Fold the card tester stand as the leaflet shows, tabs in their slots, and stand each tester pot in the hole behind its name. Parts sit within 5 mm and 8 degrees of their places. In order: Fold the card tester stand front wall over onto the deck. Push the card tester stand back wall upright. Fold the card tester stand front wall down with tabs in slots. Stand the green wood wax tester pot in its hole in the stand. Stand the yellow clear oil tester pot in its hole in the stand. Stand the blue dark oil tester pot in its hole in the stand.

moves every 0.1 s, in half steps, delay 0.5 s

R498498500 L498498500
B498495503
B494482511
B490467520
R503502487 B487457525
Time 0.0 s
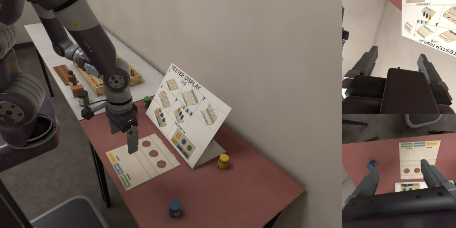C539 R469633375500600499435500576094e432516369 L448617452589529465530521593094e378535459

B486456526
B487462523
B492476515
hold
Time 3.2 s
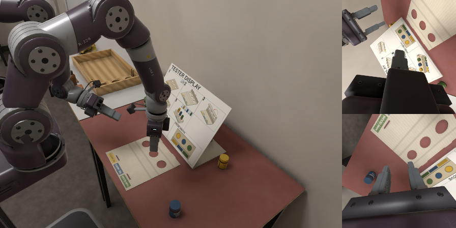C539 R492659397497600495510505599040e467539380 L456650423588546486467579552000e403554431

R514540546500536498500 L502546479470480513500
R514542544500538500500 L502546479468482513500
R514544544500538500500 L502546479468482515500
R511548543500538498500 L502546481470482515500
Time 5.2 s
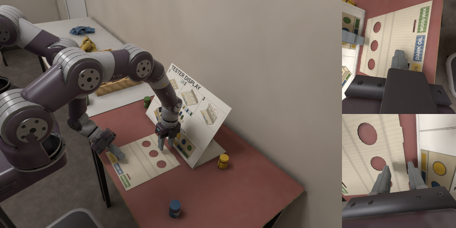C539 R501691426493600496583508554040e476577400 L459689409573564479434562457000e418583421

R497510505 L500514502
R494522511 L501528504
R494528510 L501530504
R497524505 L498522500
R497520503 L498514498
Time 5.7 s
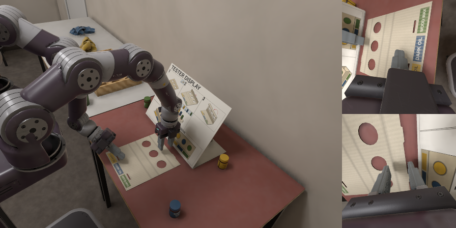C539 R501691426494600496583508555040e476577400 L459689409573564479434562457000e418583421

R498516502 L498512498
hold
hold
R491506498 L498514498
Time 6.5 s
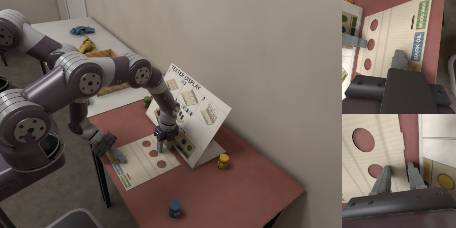C539 R500697428494600495584507554039e476584402 L460694409575563479435563457000e418589421

R486484491
R484468491
R481458488
R474452483
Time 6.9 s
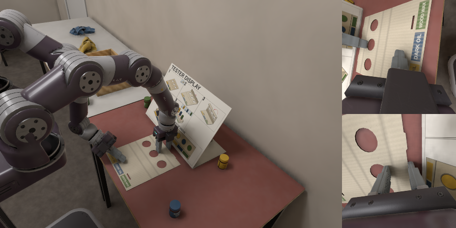C539 R499697427494600496584507554041e475582402 L460694409575563479435563457000e418589421

R467448479
R457450472
R458460474
R491504496
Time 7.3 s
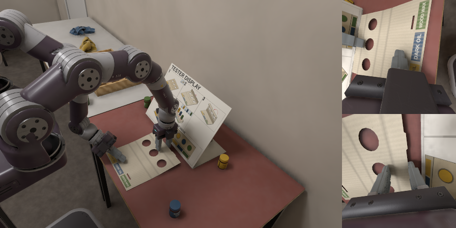C539 R499692427494600496584507554041e475579402 L460694409575563479435563457000e418589421

R529552520494500510500
R536582525494500510500
R524580515497500507500
R510550506
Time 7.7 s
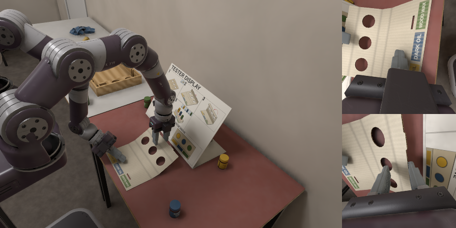C539 R495681425495600497584506554042e472566400 L460694409575563479435563457000e418589421

R502518502
hold
hold
hold
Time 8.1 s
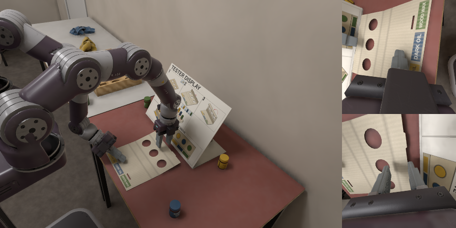C539 R499691428491599493583512554040e475577401 L460694409575563479435563457000e418589421

hold
R502500500
R504500501
hold
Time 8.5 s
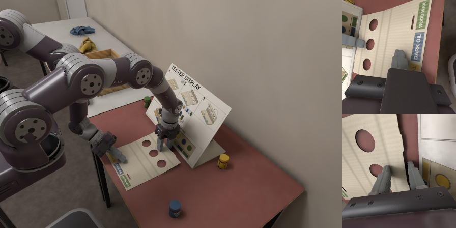C539 R500696428490599493583512554040e476584402 L460694409575563479435563457000e418589421

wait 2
R489502494
R479498488
R481476488
R483452489
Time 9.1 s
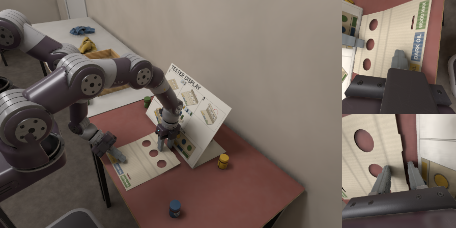C539 R501696428490599493583512554040e476584402 L460694409575563479435563457000e418589421

R476442485
R469442480500500500500
R462450474500500498500
R459464472500500500500
R467484479
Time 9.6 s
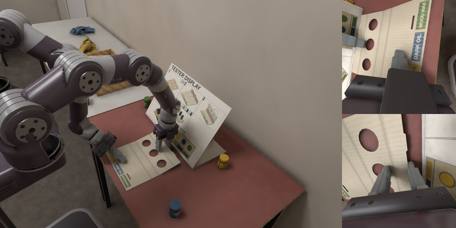C539 R499694427491599494583511554041e475580402 L460694409575563479435563457000e418589421

hold
R488506490
hold
R492506491497500503460
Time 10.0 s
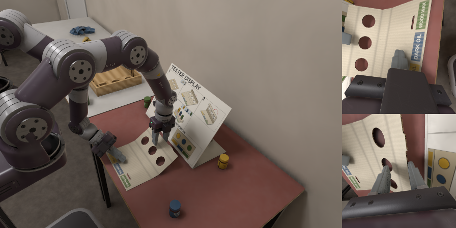C539 R494681425494600496584507554041e472566400 L460694409575563479435563457000e418589421

hold
hold
hold
R500506500500500500500
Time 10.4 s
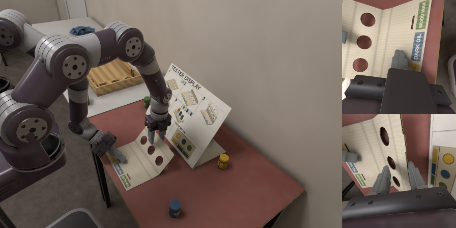C539 R491678423494600497584507554041e470562399 L460694409575563479435563457000e418589421

R511520506506500490500
R523536513512500481500
R525546513513500477500
R521548510512500479500
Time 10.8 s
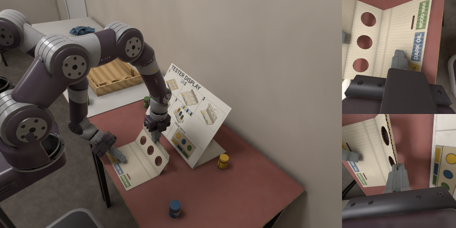C539 R490679422493600496584508554002e470562399 L460694409575563479435563457000e418589421

R514548507510500481500
R509544504507500486500
R505530503505498493500
R502514502502498498500
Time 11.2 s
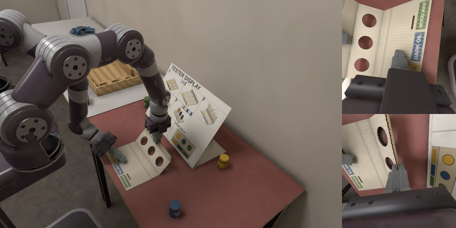C539 R493682424499600500584501554002e470564399 L460694409575563479435563457000e418589421

hold
hold
R502502500500498498538
hold
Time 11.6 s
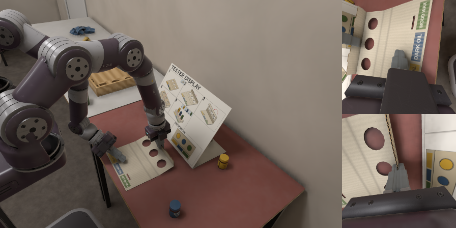C539 R496691425512599508583486553002e470571400 L460694409575563479435563457000e418589421

hold
R502500502500500500500
R502498502
R504484501497502507500
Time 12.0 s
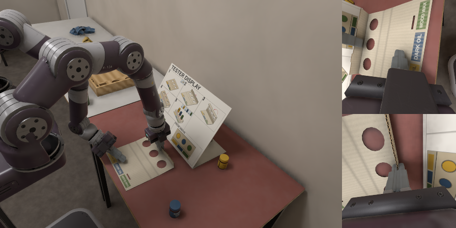C539 R496692426513599508583485554002e470572400 L460694409575563479435563457000e418589421

R502470500494502511500
R488474490
R473490481
R467504479500500498500
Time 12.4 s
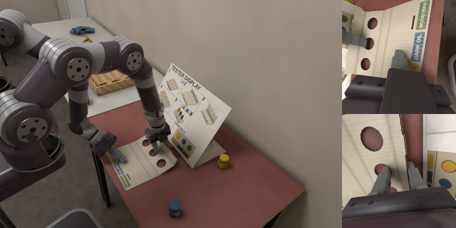C539 R496693426513599508583485554040e470572400 L460694409575563479435563457000e418589421

R460518474
R462532475497500503500
R471540480495500507500
R497522488492500512500
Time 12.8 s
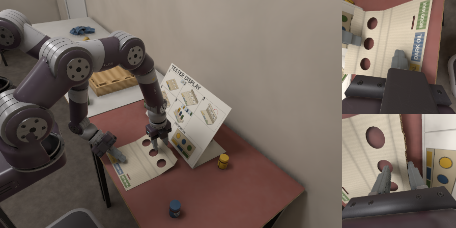C539 R495688425508599506584490553040e471568400 L460694409575563479435563457000e418589421

R524496499489500517500
R546484502488500519500
R553486499490500519500
R538490498494500511500
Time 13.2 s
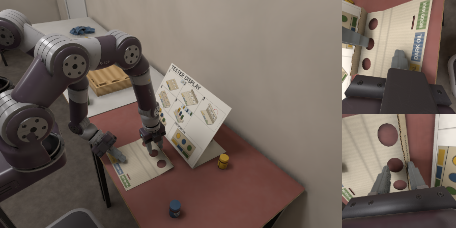C539 R490691421509599506584489553041e469568400 L460694409575563479435563457000e418589421

hold
hold
hold
hold
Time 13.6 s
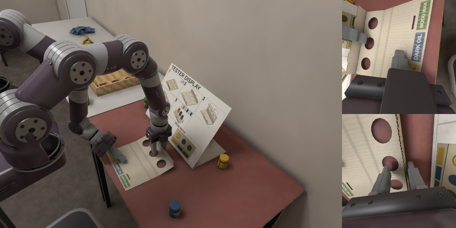C539 R496691421499600499584502554040e473571400 L460694409575563479435563457000e418589421

hold
R500500500500500500460
hold
hold
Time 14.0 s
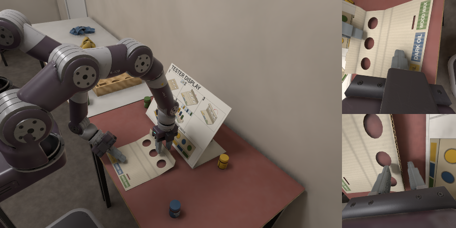C539 R499690420495600497584505553040e476572398 L460694409575563479435563457000e418589421

hold
R492482491501500496500
R477448480508500488500
R458434466509500484500
R439446454508500482500
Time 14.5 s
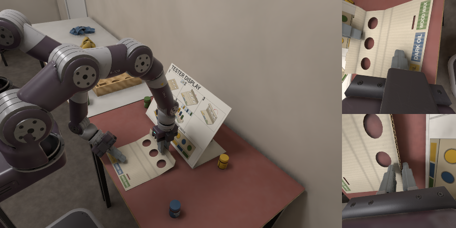C539 R499690420496600497584505554019e476572398 L460694409575563479435563457000e418589421

R434454451504500489500
R440446458501498496500
R473462477499498496500 L498514500
R522498508 L498508500
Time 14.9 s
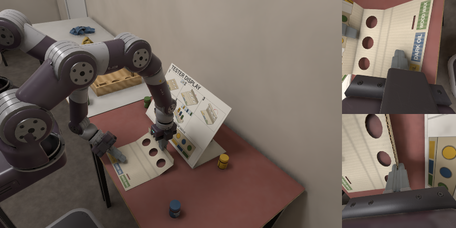C539 R498685420500600500585500553002e474565397 L460694409575563479435563457000e418589421

R553532527499498496500 L498500500
R558550532 L496490501
R542540522501496494500 L477484489
R519516510 L442488468
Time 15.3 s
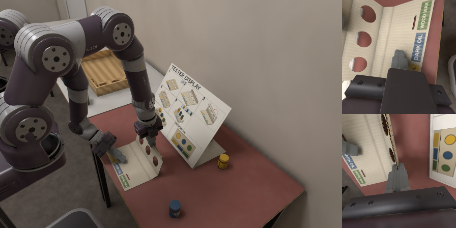C539 R486673412511599508585486551002e464550391 L460694409575563479435563457000e418589421

L435500463
R498496500 L460516478
L489520494
L498512500
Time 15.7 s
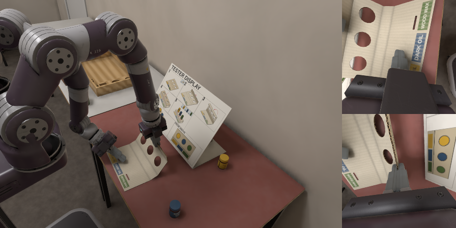C539 R493678416513599509585485551002e468556393 L460693409574564479434562457000e418587421

hold
hold
hold
R500498500498502500540
